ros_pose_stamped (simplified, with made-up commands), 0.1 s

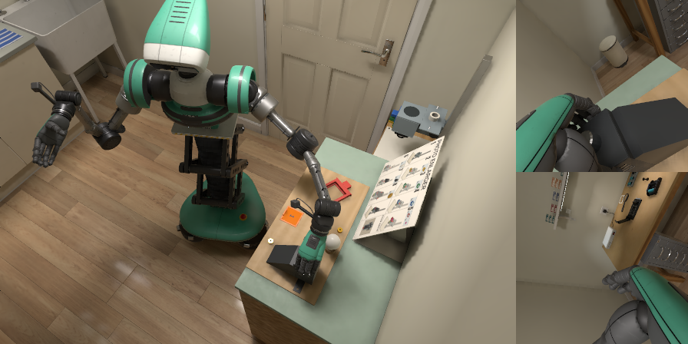R 474 -302 1317, 74 65 16, 64 -63 -43, 96, tips 15 -12 123, 21 106 124, 4 106 125, -13 107 122, -28 104 102. L 573 502 963, 1 1 -100, -94 35 0, 71, tips 16 -5 124, 21 -91 126, 4 -91 125, -13 -91 122, -27 -90 108. Base. Camera 1019 458 2064, -58 -13 -81, -16 99 -4
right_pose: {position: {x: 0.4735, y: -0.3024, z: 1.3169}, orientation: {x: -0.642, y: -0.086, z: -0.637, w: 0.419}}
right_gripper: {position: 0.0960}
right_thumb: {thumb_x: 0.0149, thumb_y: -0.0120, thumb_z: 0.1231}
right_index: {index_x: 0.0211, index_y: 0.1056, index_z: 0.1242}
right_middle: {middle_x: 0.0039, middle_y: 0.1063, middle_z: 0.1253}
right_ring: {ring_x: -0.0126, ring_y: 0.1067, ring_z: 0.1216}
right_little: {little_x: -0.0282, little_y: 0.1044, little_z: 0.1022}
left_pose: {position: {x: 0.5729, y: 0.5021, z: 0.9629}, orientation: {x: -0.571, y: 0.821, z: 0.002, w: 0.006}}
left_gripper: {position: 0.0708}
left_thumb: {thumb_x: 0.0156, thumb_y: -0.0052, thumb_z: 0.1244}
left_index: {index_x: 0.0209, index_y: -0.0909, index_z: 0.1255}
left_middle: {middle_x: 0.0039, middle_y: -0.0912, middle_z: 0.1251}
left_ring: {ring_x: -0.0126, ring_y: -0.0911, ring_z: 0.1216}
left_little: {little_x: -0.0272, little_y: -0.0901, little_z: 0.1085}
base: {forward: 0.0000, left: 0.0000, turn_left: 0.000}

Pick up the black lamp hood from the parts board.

right_pose: {position: {x: 0.4735, y: -0.3028, z: 1.3168}, orientation: {x: -0.642, y: -0.086, z: -0.637, w: 0.419}}
left_pose: {position: {x: 0.5731, y: 0.5022, z: 0.9715}, orientation: {x: -0.571, y: 0.821, z: 0.002, w: 0.007}}
left_gripper: {position: 0.0562}
left_thumb: {thumb_x: 0.0173, thumb_y: -0.0470, thumb_z: 0.1162}
left_index: {index_x: 0.0207, index_y: -0.0686, index_z: 0.1244}
left_middle: {middle_x: 0.0041, middle_y: -0.0801, middle_z: 0.1243}
left_ring: {ring_x: -0.0125, ring_y: -0.0851, ring_z: 0.1216}
left_little: {little_x: -0.0272, little_y: -0.0863, little_z: 0.1094}
base: {forward: -0.0001, left: 0.0000, turn_left: 0.000}
